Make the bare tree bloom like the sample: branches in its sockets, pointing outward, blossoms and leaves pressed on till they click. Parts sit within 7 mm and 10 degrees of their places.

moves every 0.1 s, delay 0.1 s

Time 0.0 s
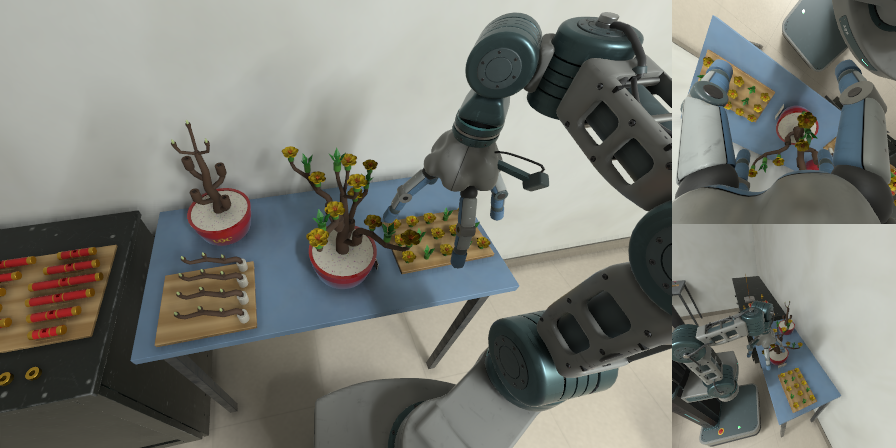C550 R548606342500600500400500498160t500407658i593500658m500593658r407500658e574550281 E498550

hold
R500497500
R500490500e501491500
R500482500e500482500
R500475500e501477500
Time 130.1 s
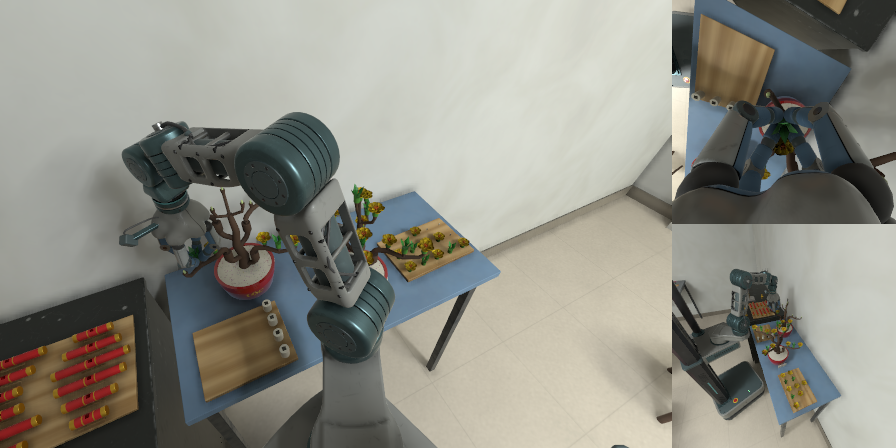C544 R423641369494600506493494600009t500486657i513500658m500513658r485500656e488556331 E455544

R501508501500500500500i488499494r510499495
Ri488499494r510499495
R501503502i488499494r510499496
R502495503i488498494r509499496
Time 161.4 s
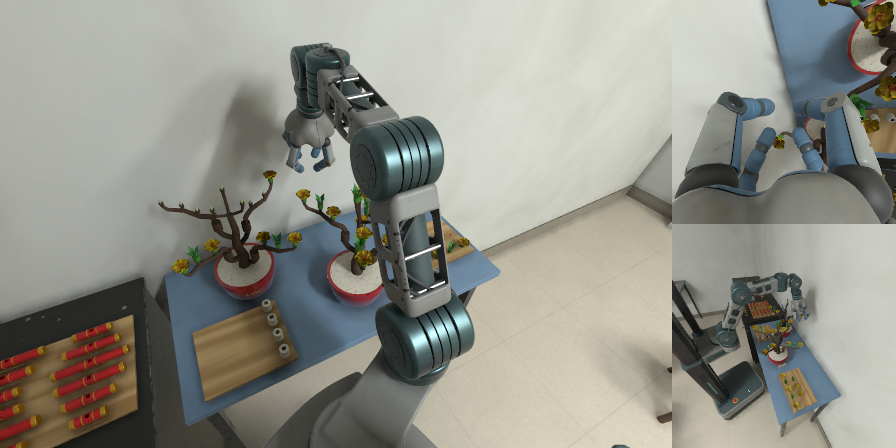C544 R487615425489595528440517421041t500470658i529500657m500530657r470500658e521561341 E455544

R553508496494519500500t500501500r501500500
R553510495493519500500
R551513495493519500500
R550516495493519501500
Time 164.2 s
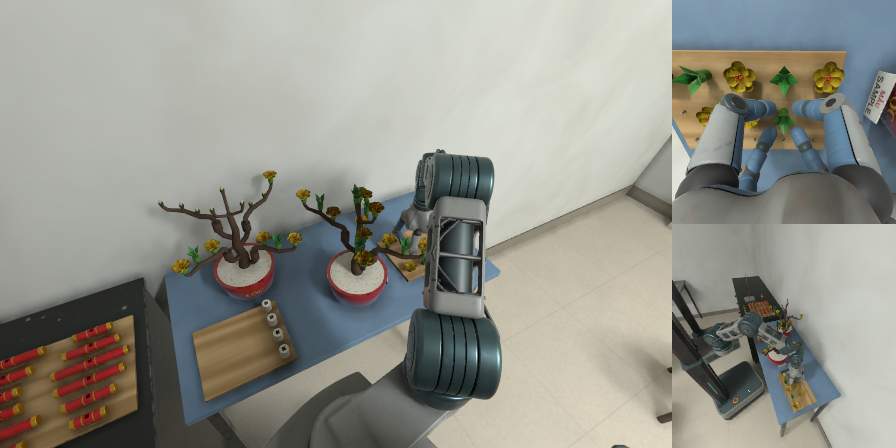C544 R562688419500600500405500530035t500473658i528500657m500527657r473500657e552584358 E455544

R500508500
hold
hold
R500500500t500506500i495500500m500496500r505500500
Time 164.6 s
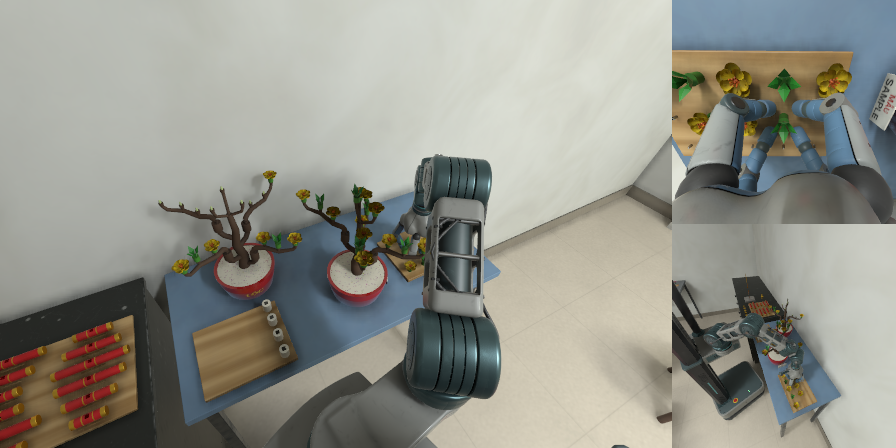C544 R562691419500600500405500530035t500473658i528500657m500527657r473500657e553586359 E455544

hold
Rt500506500i495500500m500496500r505500500
Rt500506500i495500500m500496500r505500500
Rt500506500i495500500m500496500r505500500
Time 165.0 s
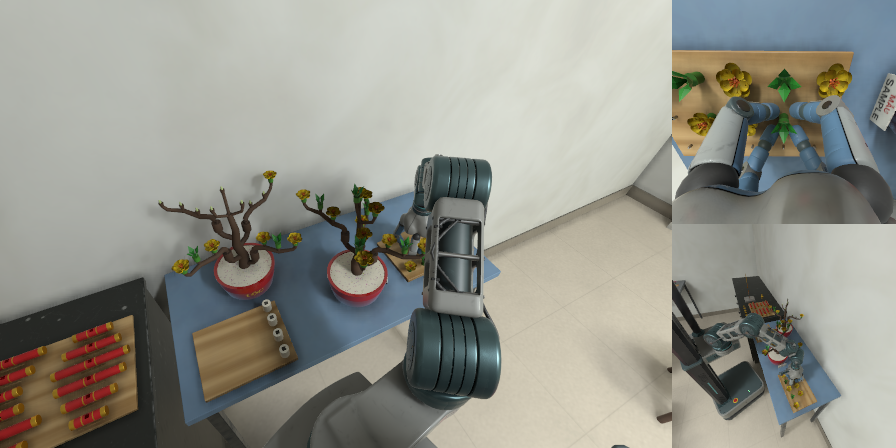C544 R562692419500600500405500530025t500479658i523500657m500523657r478500657e553586359 E455544

Rt500506500i495500500m500496500r505500500
Rt500506500i495500500m500496500r505500500
Rt500506500i495500500m500496500r505500500
Rt500501499i495500500m500496500r505500500
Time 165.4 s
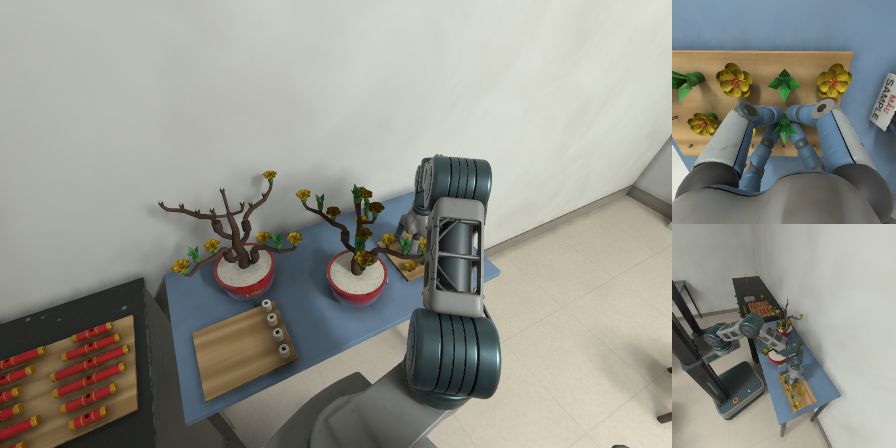C544 R563691419500600500405500530013t500486658i517500657m500519657r484500658e553586359 E455544

Ri495500500m500495500r501500500
Rt500505498i496500498m500497499r504500498
Rt500509496i493500495m500493496r509500495
Rt500511495i488500493m500489494r513500493
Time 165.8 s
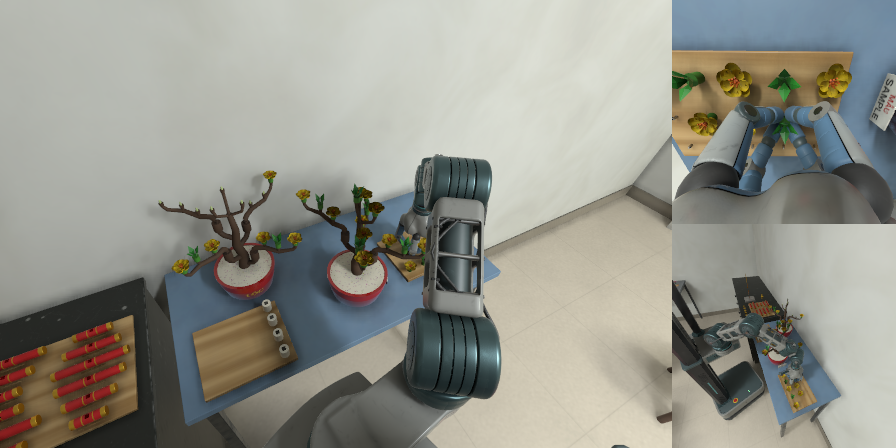C544 R563691419500600500405500530010t500487658i515500658m500517658r485500658e553586359 E455544

Rm500489493
R499498500t500509496m500489494
R500492500
R499485500
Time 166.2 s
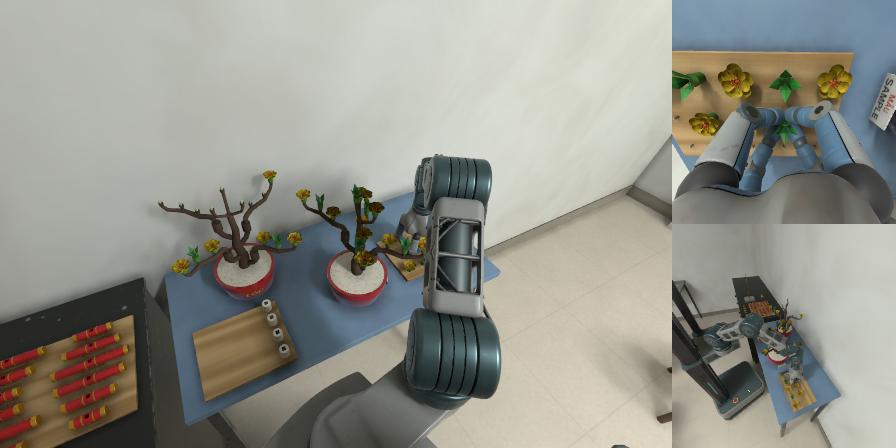C544 R562691419500600500405500530008t500489657i514500657m500516657r486500657e552586359 E455544

R497475501
R493466502500498500500
R488457503500496500500
R484451504499494500500
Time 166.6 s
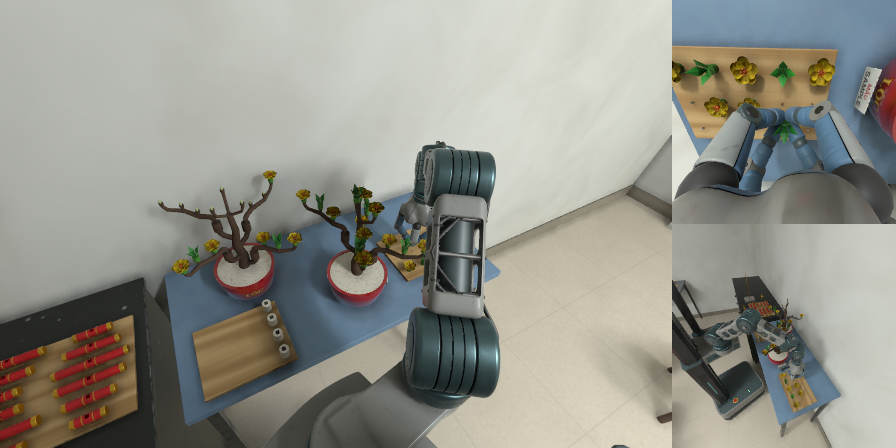C544 R560679419500600501404500529007t500489657i514500657m500516656r486500657e551581357 E455544

R482447505499493500500e489483490
R481448505500492500500e490486491
R479448505500491500500e488487493
R477449505500491500500e487489495
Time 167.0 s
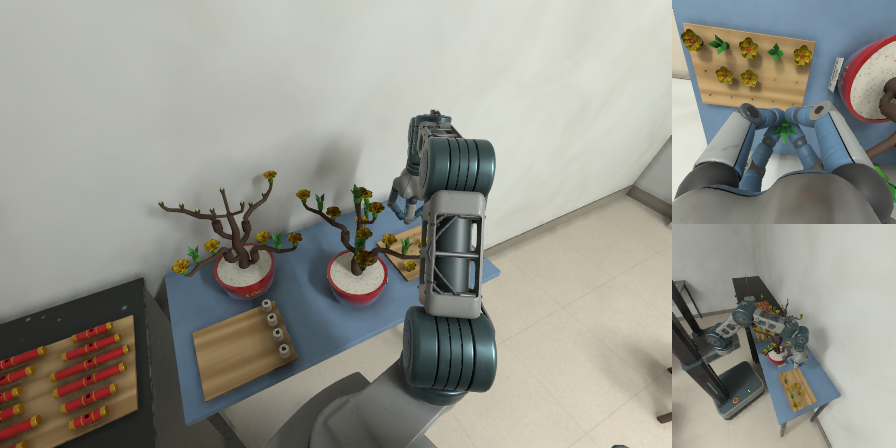C544 R553657421500600501402500518007t500489657i514500657m500516656r486500657e547573352 E455544

R473452505502491500500e487488492
R469454503505491500500
R464457502508491500500
R459462502509491500500
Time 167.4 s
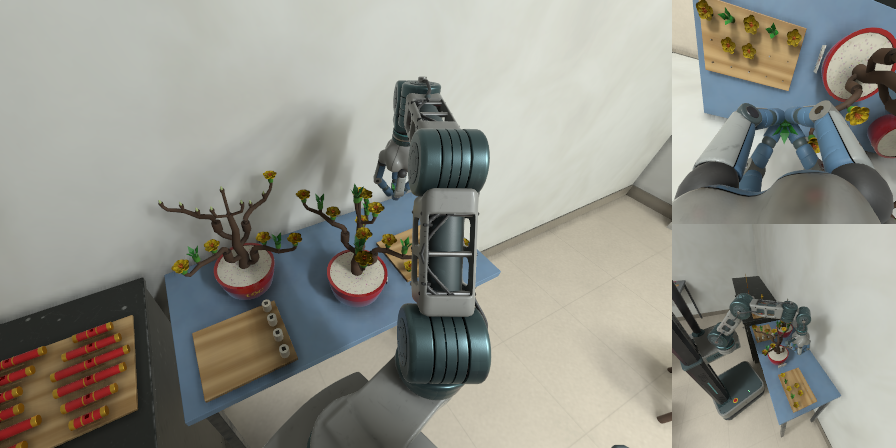C544 R541637423500600506400500505007t500489657i514500657m500516656r486500657e541568348 E455544

R456468501509490500500
R453472501508490501500
R449478500506490501500
R447483499505491501500
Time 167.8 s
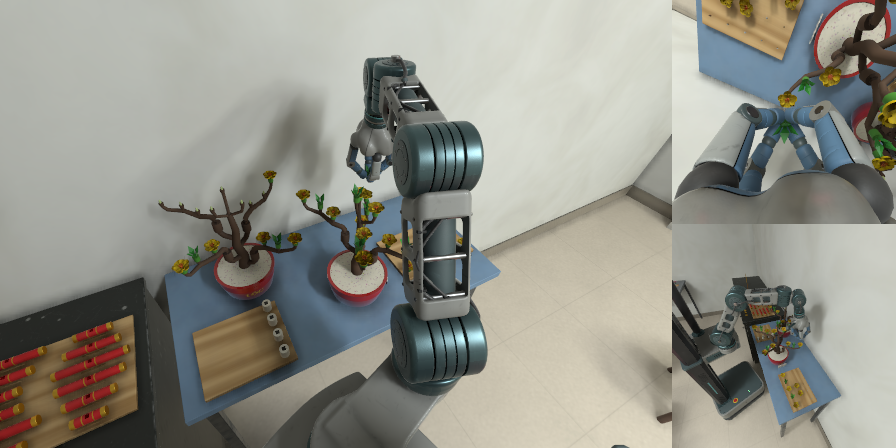C544 R522623424498598519400500491007t500489657i514500657m500516656r486500657e534562341 E455544

R445487499504491501500
R445488498504491502500
R445490498504491502500
R445492497504491502500e482502502
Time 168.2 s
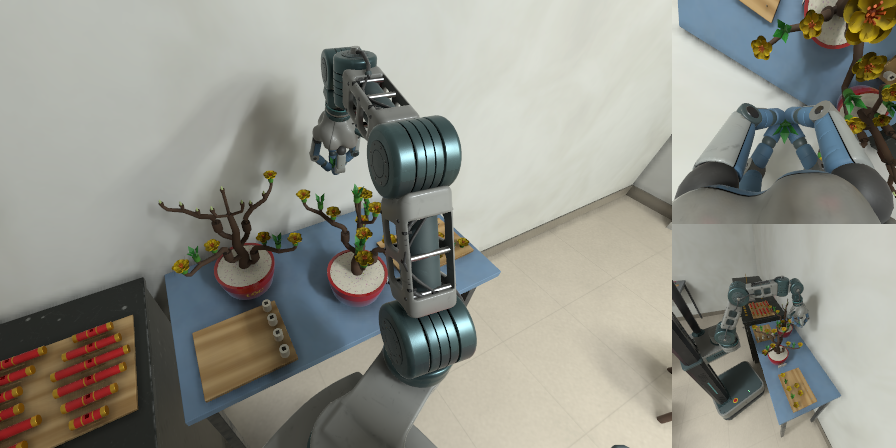C544 R499618424493597524403499477007t500489657i514500657m500516656r486500657e526560340 E455544

R445493495503491502500e482503502
R446495494502491502500e480503504
R449497493498492500500e474505511
R454501493493494497500t500507496r512500493
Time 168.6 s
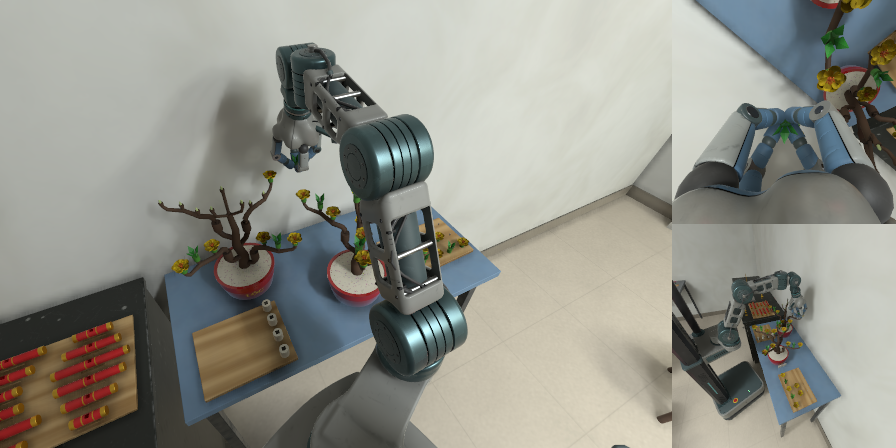C544 R475615422488596526406498465007t500489657i514500657m500516656r486500657e518560341 E455544

R460504494488495494500
R465507494486496493500
R471513495487497493500e451505521
R478517495489498493500e457500513
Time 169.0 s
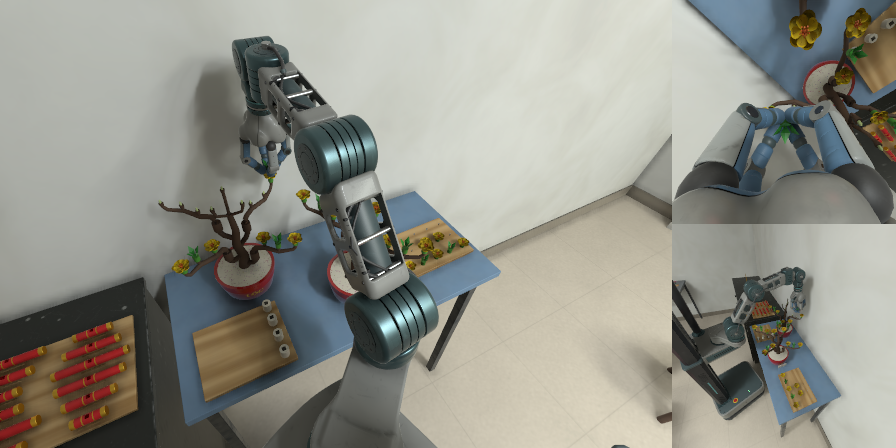C544 R459617419495599509409499459007t500489657i514500657m500516656r487500657e502566351 E455544

R486513496493499496500e474499506
R497506498497500498500e491499501
Rt500507497i488500493r511500494e499498499
hold
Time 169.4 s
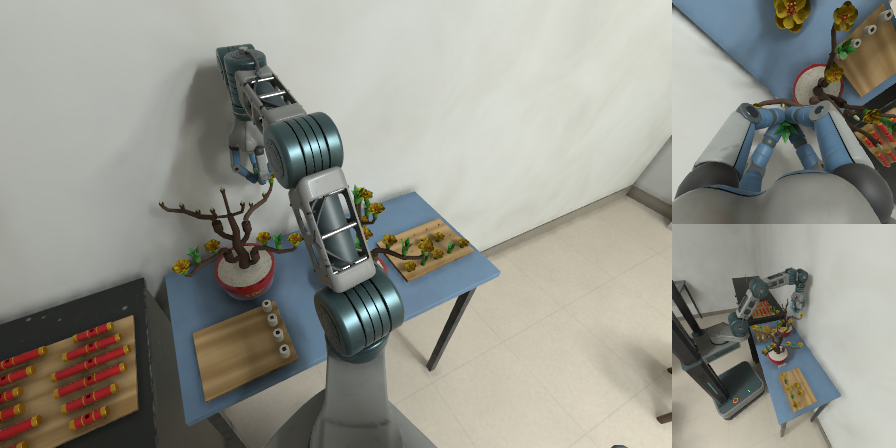C544 R455622418500600500409500458007t500489657i514500657m500516656r487500656e489566355 E455544

hold
R501506501e497496497
R501511501e497496497
R499513501
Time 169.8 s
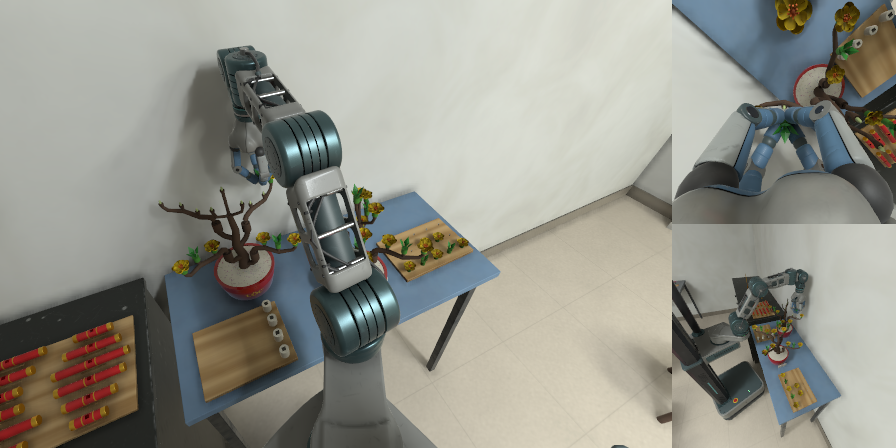C544 R455623418500600500409500458007t500489657i514500657m500516656r487500657e489566355 E455544

R500513501
R501513501
R500513499
R500511500
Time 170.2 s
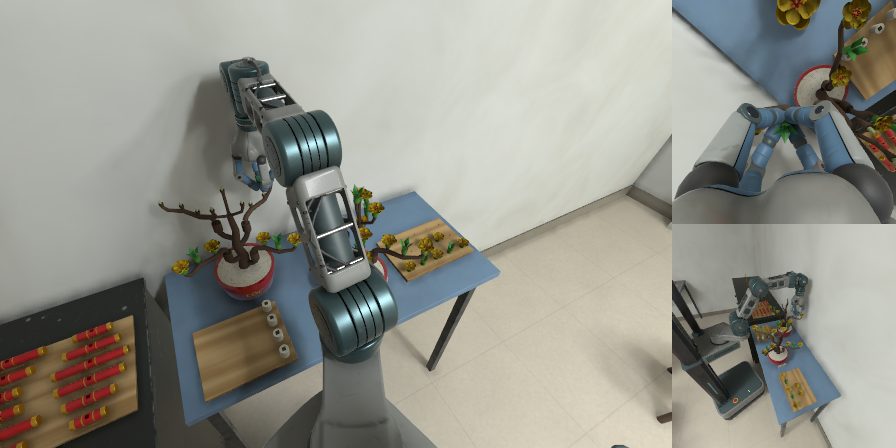C544 R455629418500600500409500458008t500489657i514500657m500516656r487500657e489565355 E455544

R501510500
hold
hold
R499500500
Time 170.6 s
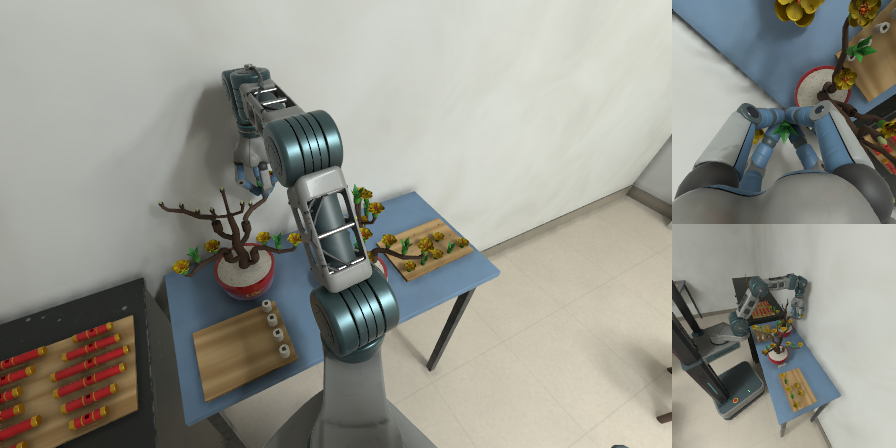C544 R455632418500600500409500458008t500489658i514500656m500516656r486500657e490565355 E455544

hold
hold
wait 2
R500503500
R500506500
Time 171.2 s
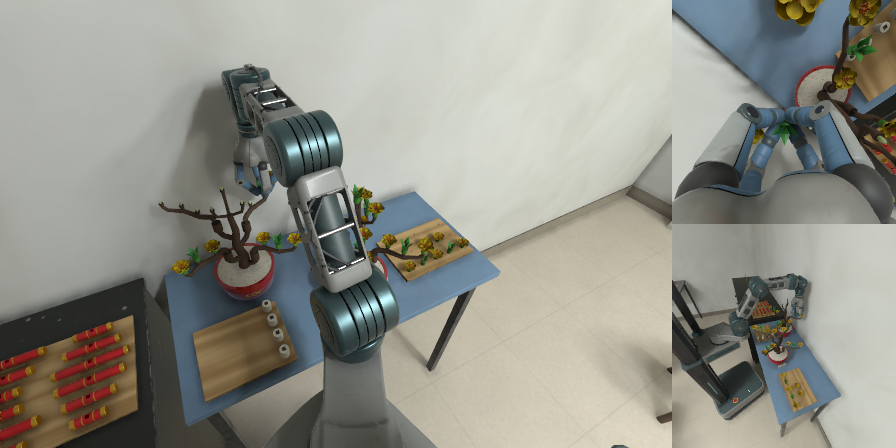C544 R455632418500600500409500458008t500489658i514500656m500516657r486500657e489565355 E455544

R500507499
R499507499
hold
Ri490500495
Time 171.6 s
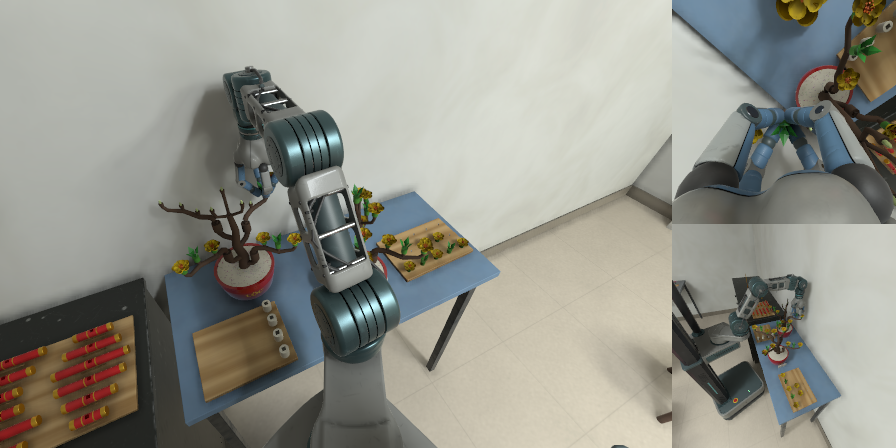C544 R455633419500600501409500458008t500488658i513500656m500516656r486500657e490565355 E455544

R498499498
R498492498
R499493499
R500497500
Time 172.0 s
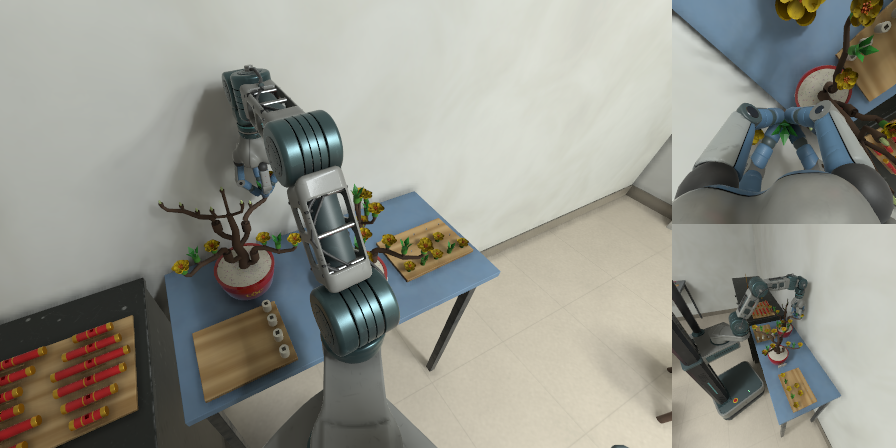C544 R455632418500600500409500458009t500489658i514500656m500516657r486500657e489565355 E455544

hold
hold
R500501500
R500503500t500506497i492500496m499491496r509500496
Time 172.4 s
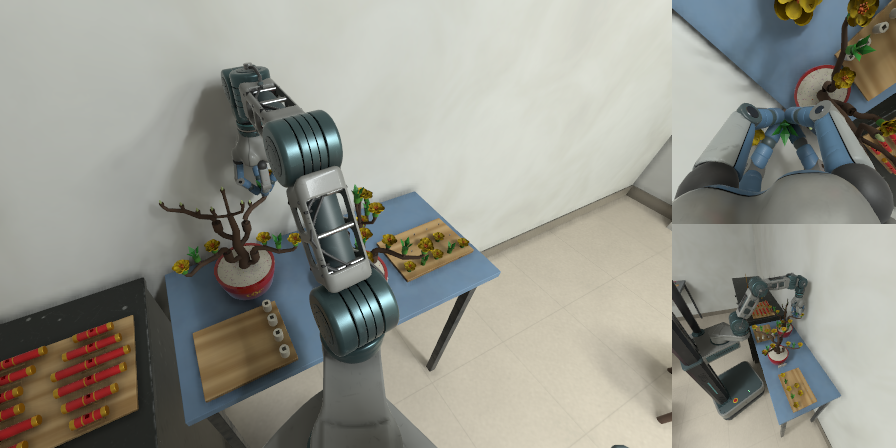C544 R455631418500600500409500458009t500489658i514500657m500516657r486500657e489565355 E455544

Rt500502499i497500499m500497499r503500499
R500501500t500499500i501500500m500501500r499500500
Rt500497500i503500500m500503500r497500500
Rt500495500i505500500m500505500r495500500
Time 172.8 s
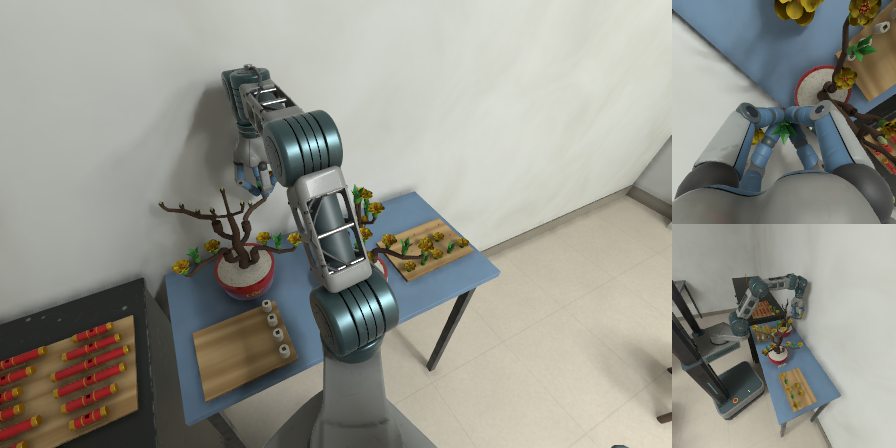C544 R455632418500600500409500458012t500487658i515500657m500518657r484500657e489565355 E455544

Rt500491499i507500500m500507500r493500499
Rt500494499i503500500m500503500r497500500
Rm500499500
R500499500
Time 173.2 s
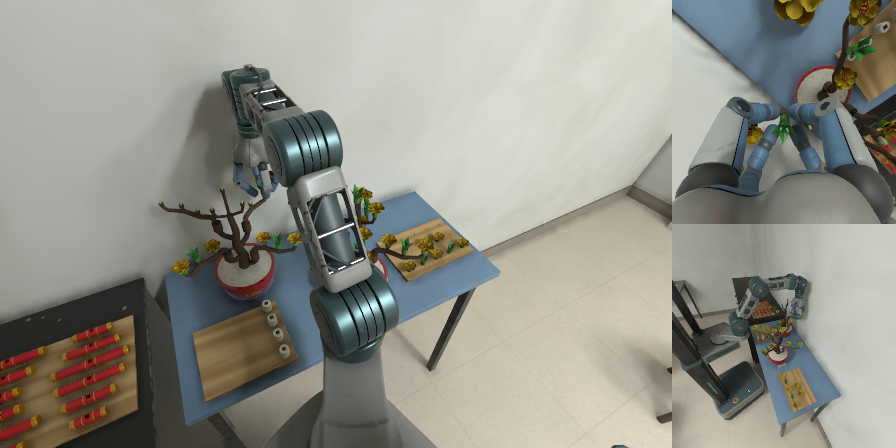C544 R455632418500600500409500458025t500479657i521500657m500523657r479500657e489565355 E455544

R500493500
R500486500
R500483500501500500500
R501483500503500501500
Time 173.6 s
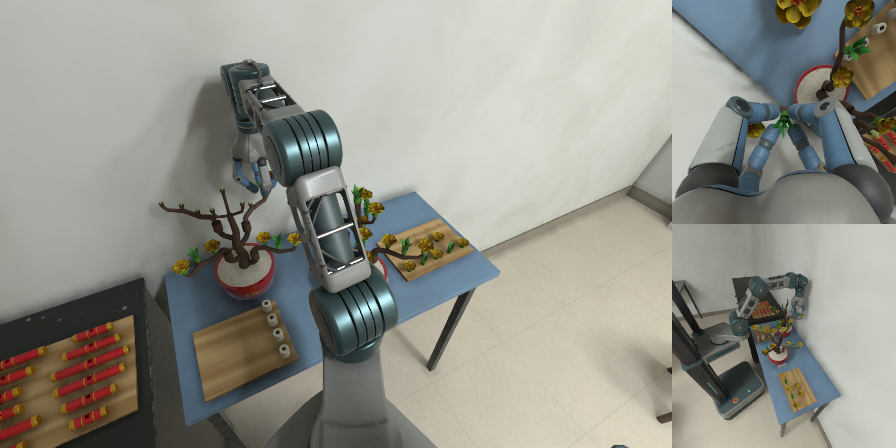C544 R455629418500600500409500458023t500479657i520500657m500521657r479500657e489565355 E455544

R504482499506500503500
R510481500509501506500i501500500
R520481503513502508500
R530484505515503508500m500501500r499500500
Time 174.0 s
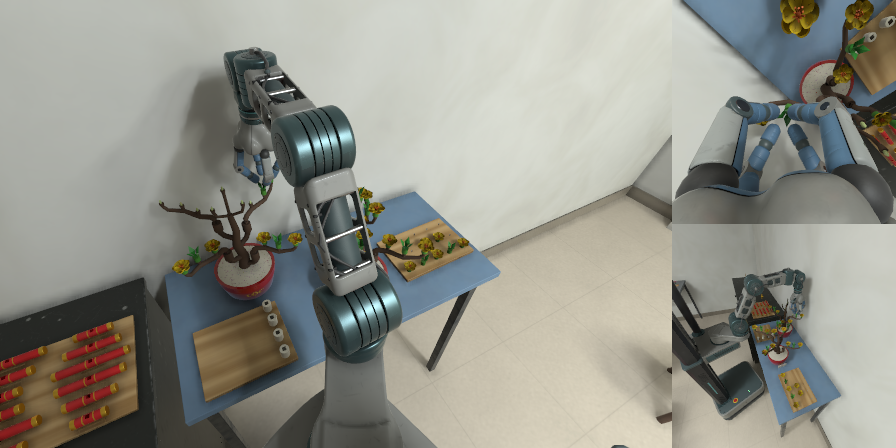C544 R458621419494599511409499458023t500479657i520500657m500521657r479500657e494561350 E455544

R540488508512505506500
R548491510508506504500t500499500i501500500r498500500
R553495511504507502500r499500500
R555499510501508500500t500498500i502500500m500501500r499500500
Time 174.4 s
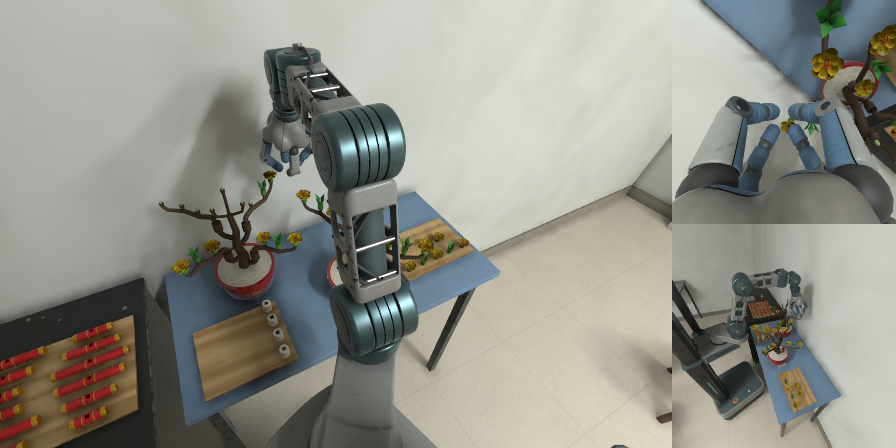C544 R475616423488596527406498465024t500479657i521500657m500522657r478500657e508555338 E455544

R556503509498509499500r499500500
R556507508497509499500t500498500i502500500m500502500r498500500
R556510508497509498500
R556511506497510498500i502500500m500502500
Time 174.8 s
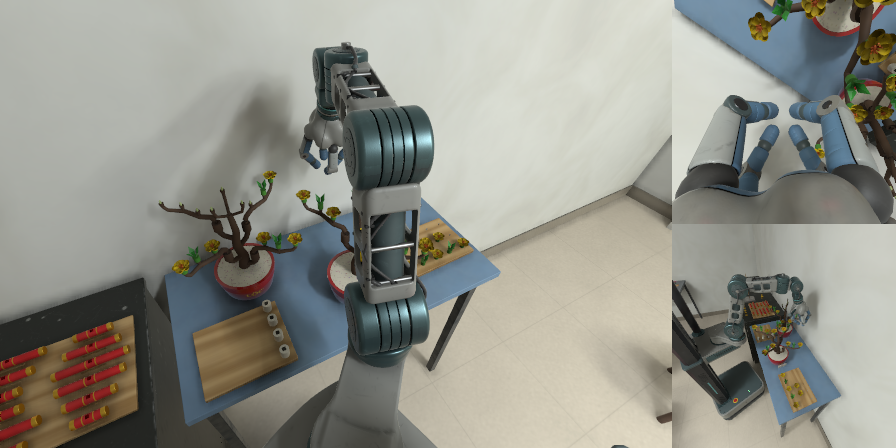C544 R499618426492596526403498477027t500477657i523500657m500523657r477500657e517555338 E455544

R554513506496510498500r499500500
R554516505496510499500t500498500m500502500r498500500
R554519505495510499500e521507513
R553522504495510499500i502500500m500502500r498500500e521509516
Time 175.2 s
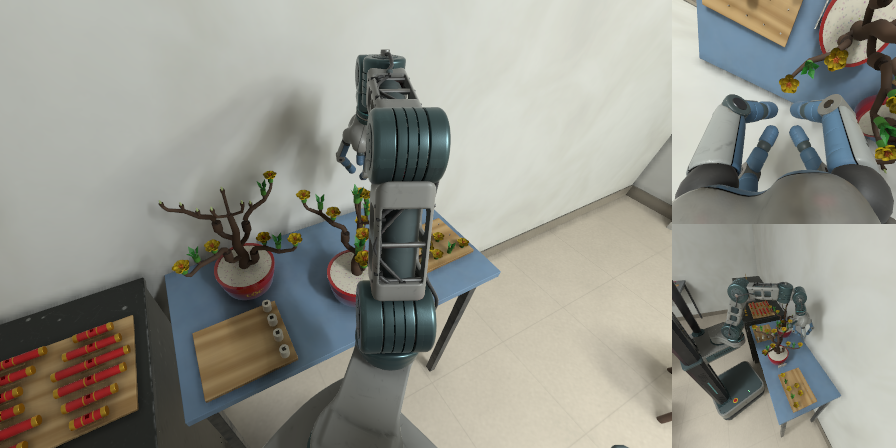C544 R522624428498598521400499492031t500475657i525500657m500525657r475500657e524557341 E455544

R550526503494510499500
R547530502493509499500t500499500r499500500
R545534501492509500500m500501500r499500500
R544537500492509501500t500498500i502500500m500502500r499500500
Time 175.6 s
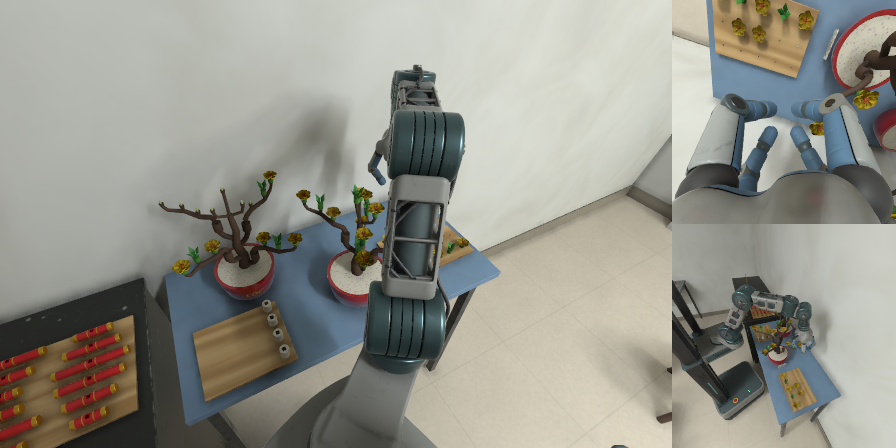C544 R544636429501599511400500505034t500474657i526500657m500526657r474500657e532562349 E455544

R540540499492509502500r499500500
R537543498492509503500r498500500
R535545497493509505500
R533547496495508506500t500499500i501500500m500501500
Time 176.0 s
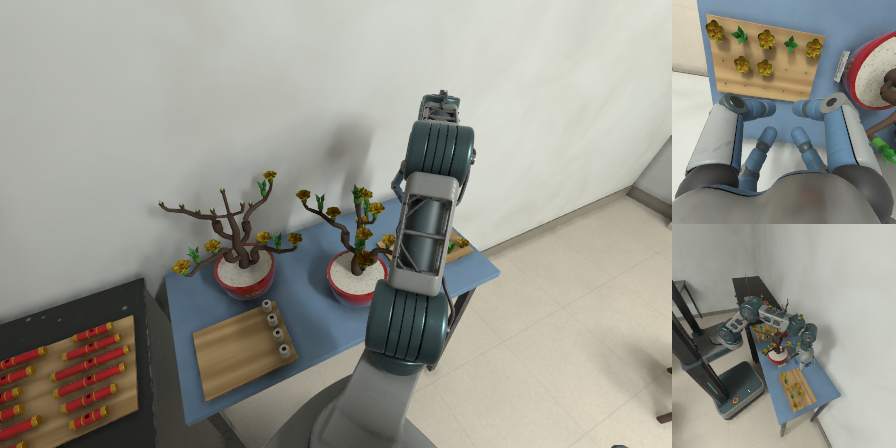C544 R560653428497600499402497519037t500472657i528500657m500528657r472500657e542571359 E455544

R531548495496507506500
R527547495497507505500
R519542496498505503500
R511534496500503501500
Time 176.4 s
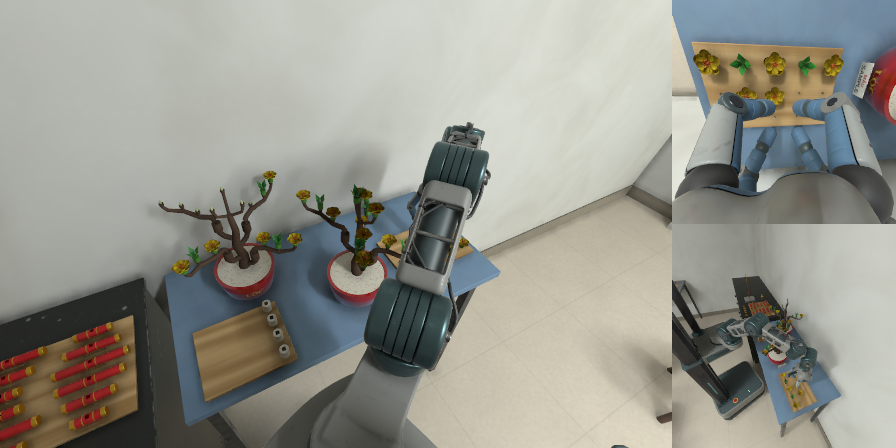C544 R572673425488599493405491530038t500471657i529500657m500529657r471500657e553585366 E455544

R505520497
hold
hold
hold
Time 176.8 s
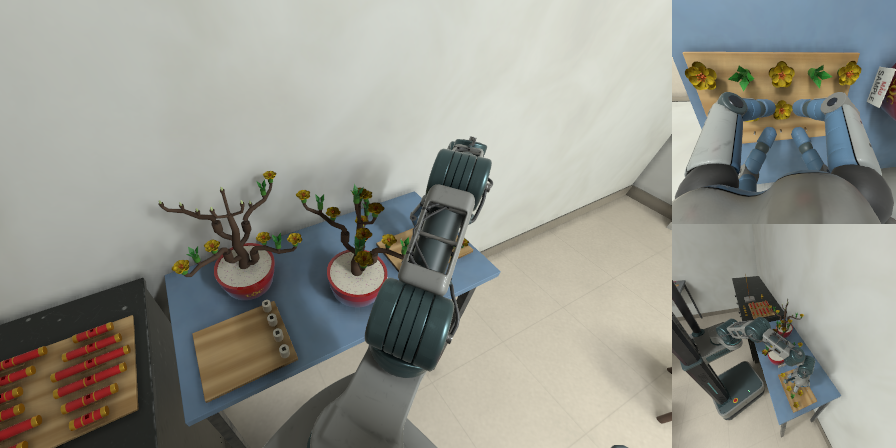C544 R574681425488599494405490531039t500471657i529500657m500529657r471500657e556589367 E455544

hold
R499506501
R498512501
R498515501499500500500
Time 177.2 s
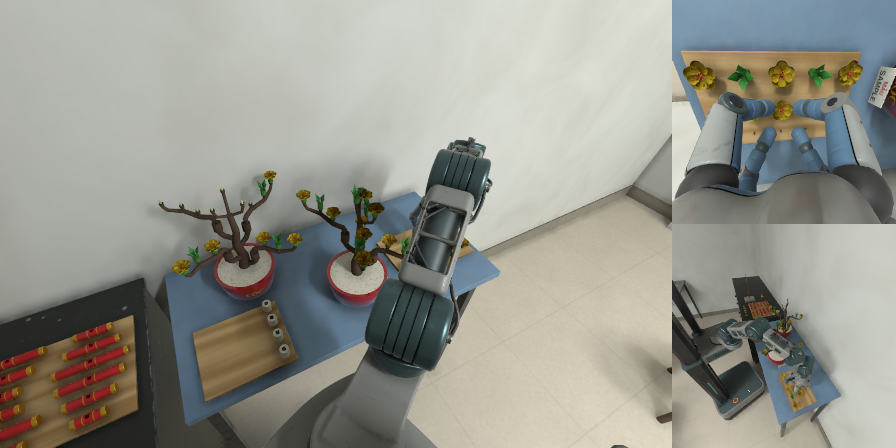C544 R574682425488599494405490531039t500471657i529500657m500529657r471500657e556589368 E455544

R499515500
R500514500
R500511500t500504500i496500500m500496500r505500500
R500506500
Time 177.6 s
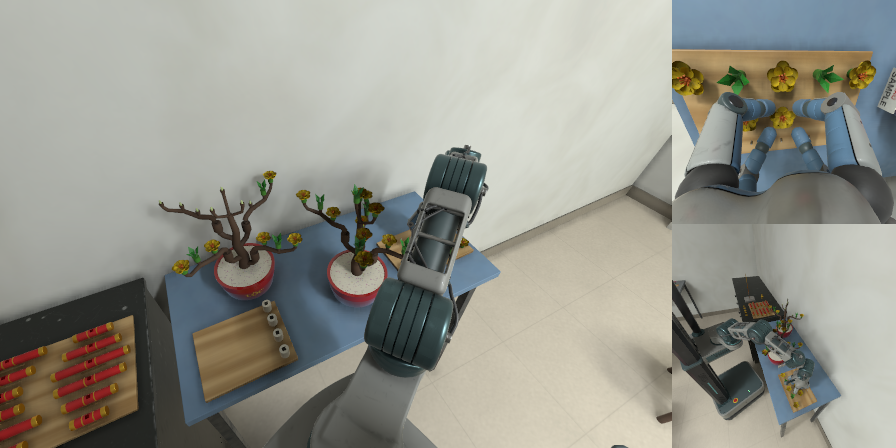C544 R574688425488599493405491531038t500471657i529500657m500529657r471500657e556593369 E455544

Rt500504500m500496500r505500500
Rt500504500i496500500m500496500r505500500
Rt500501500i499500500m500499500r502500499
Rt500503499i495500498m500494498r506500497
Rt500506497i490500495m500490495r511500495
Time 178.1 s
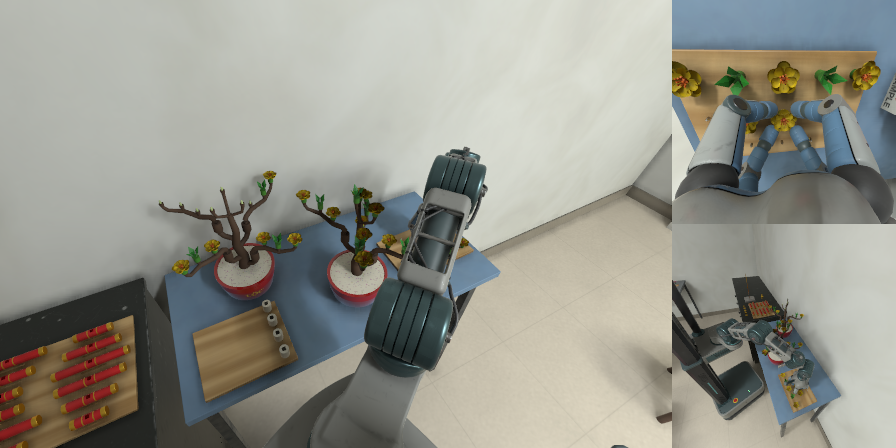C544 R574689425488599493405491531031t500475658i526500658m500525658r476500658e556594370 E455544

Rt500507496i488500494m500488494r512500494
R500499500i489500495m500489495
R500493500i490500496r511500495
R500485500r510500496
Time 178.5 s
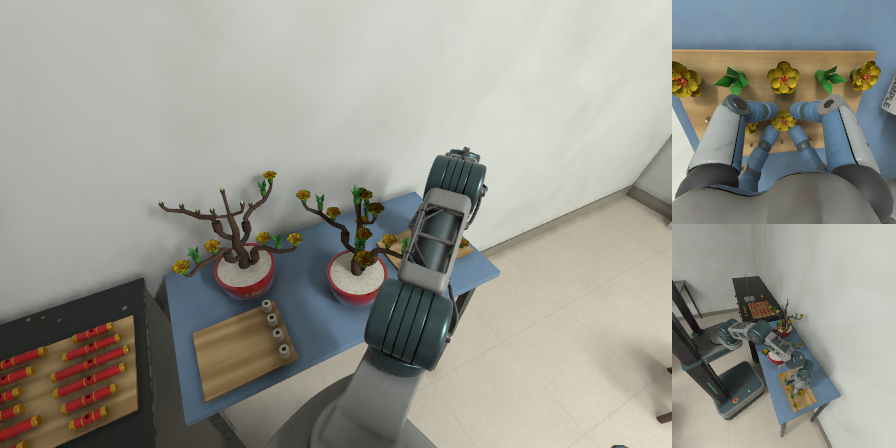C544 R574689425488599493405491531027t500477656i524500656m500523656r478500656e556594370 E455544

R498475501501498500500t500505498m500491496
R495466501501495500500
R486459500502491498500
R478454498503487496500
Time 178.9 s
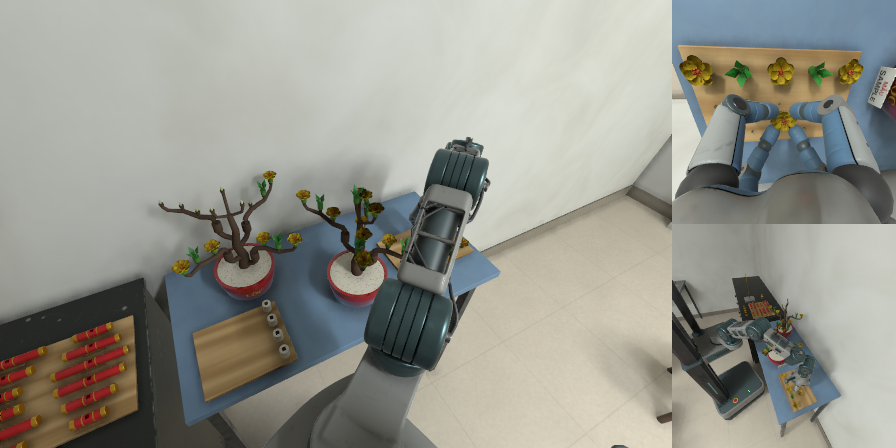C544 R573680425488599494404490528026t500477656i523500656m500523656r478500656e555588367 E455544

R472452496504485494500e476462480
R470452495504484494500
R469454495503483495500
R466456496502482497500
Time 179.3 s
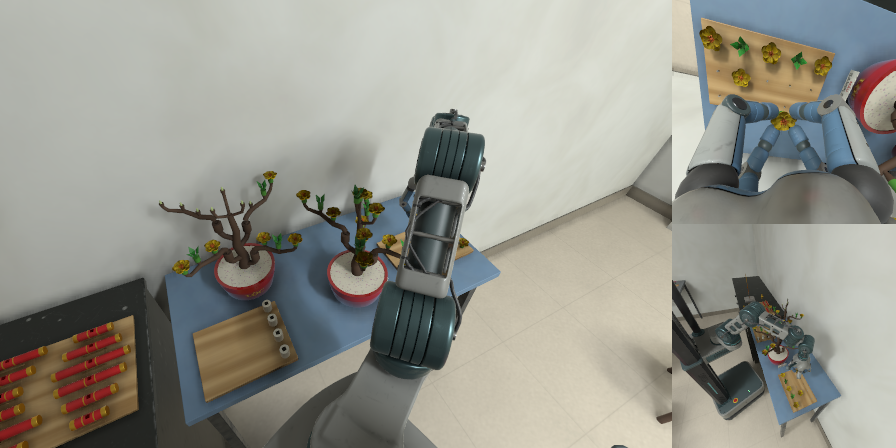C544 R563660424497600498400497507026t500477656i523500656m500523656r478500656e545573359 E455544

R463458496502481498500
R462460495503481499500
R459463495504480499500
R457466496505480500500
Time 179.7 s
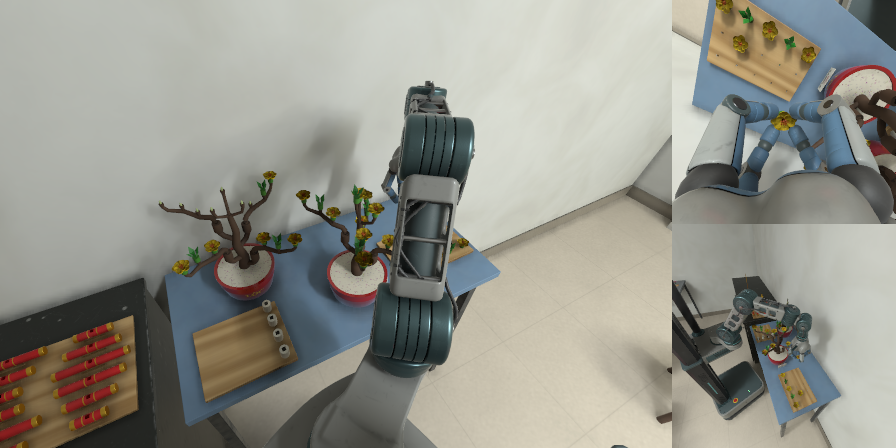C544 R548642423501600503402501480026t500477656i523500656m500523656r478500656e536564351 E455544

R456469496506480500500
R454472496506480500500
R451475496506480500500
R450478497506480500500
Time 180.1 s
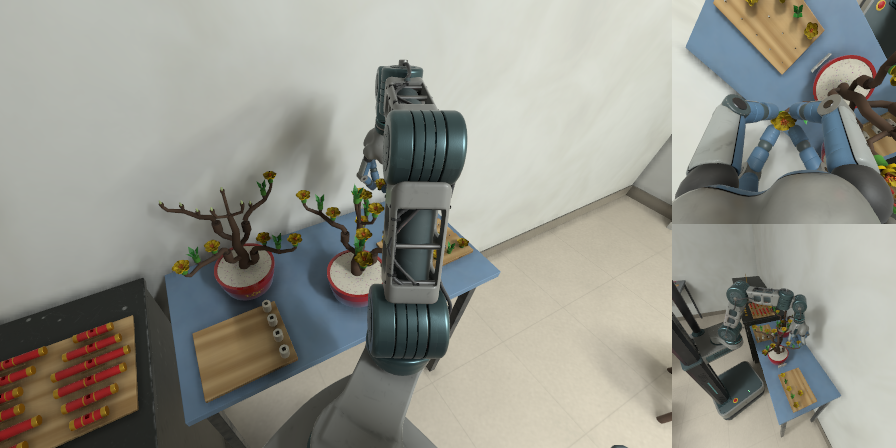C544 R529628421499599512412505452026t500477656i523500656m500523656r478500656e529558342 E455544

R449481497505479500500
R448483498505480499500
R447485498505480499500
R446486497505480500500
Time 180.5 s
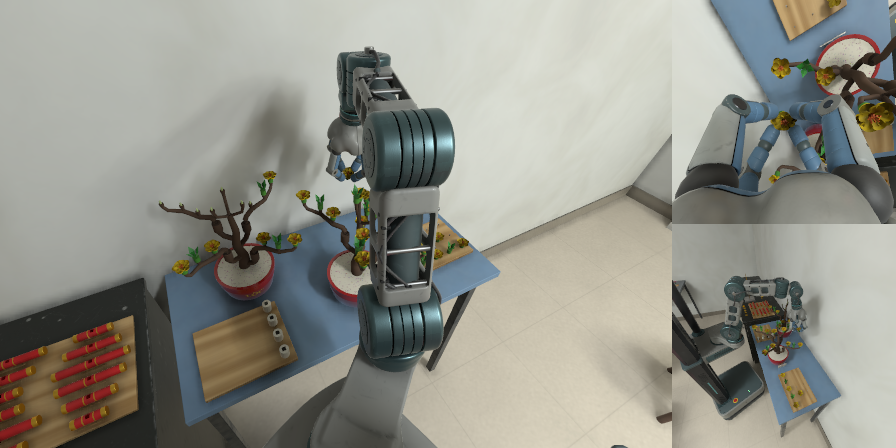C544 R507620420496598519430511429026t500477656i523500656m500523656r478500656e522555337 E455544

R446489496506481501500
R446491495507481501500
R446494494506482500500
R447496493505483499500
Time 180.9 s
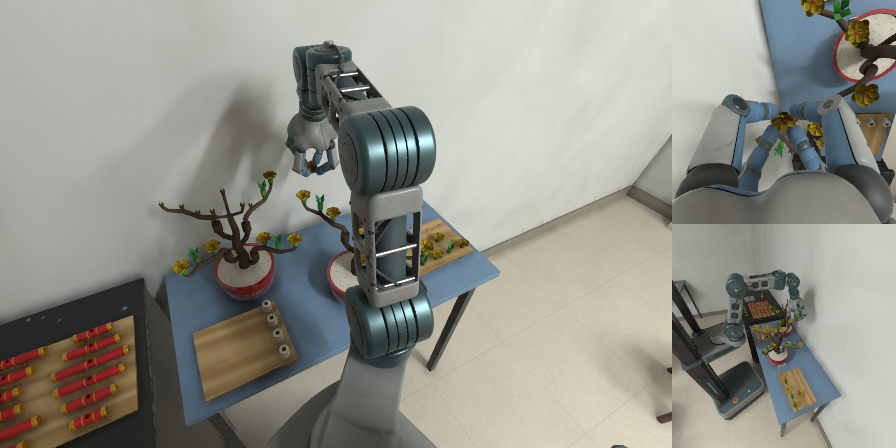C544 R484615419490596525453518414026t500477656i523500656m500523656r478500656e515554335 E455544

R451501493500485497500e479505510
R457504493495487495500
R464507494489489493500
R469508495486491491500
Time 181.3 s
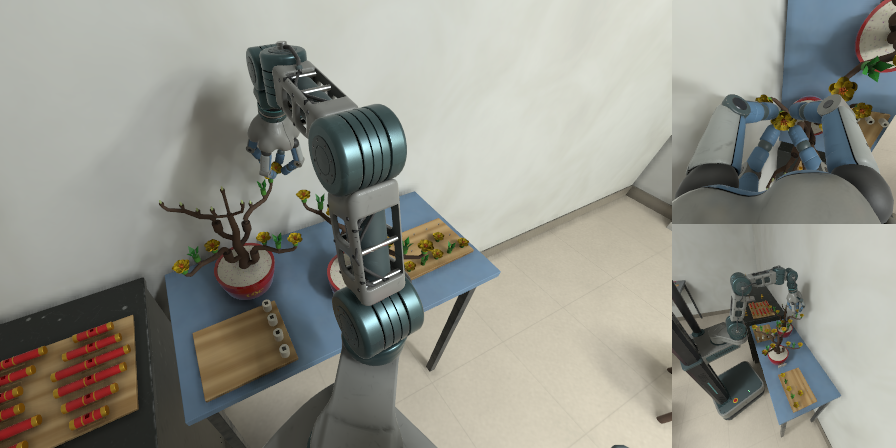C544 R463614416488597523474520405026t500477656i523500656m500523656r478500656e506556338 E455544

R477508496487494492500
R483507497489496493500e461510517
R485506496491496495500e464508512
R483508494492496495500e479513518
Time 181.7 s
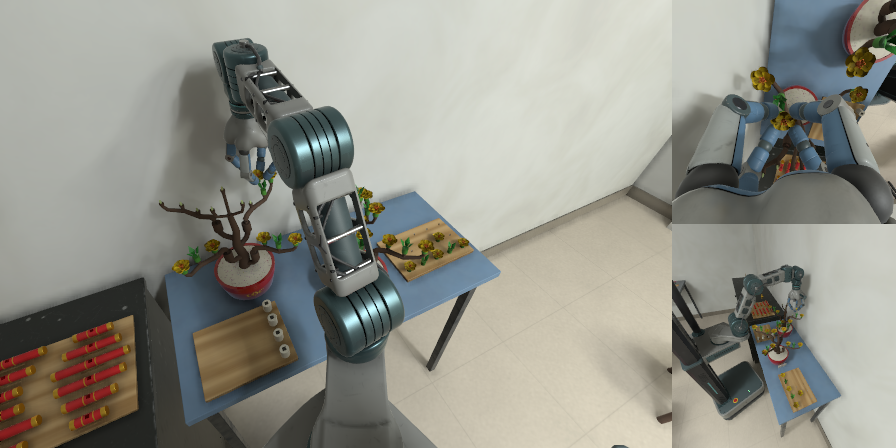C544 R453618414498600504486504401026t500477656i523500656m500523656r478500656e490562349 E455544

R486517492491496493500e484518521
R491520493491497492500e482518518
R491514495494498495500i491499496m501491496r509499497e485510509
Re494503503
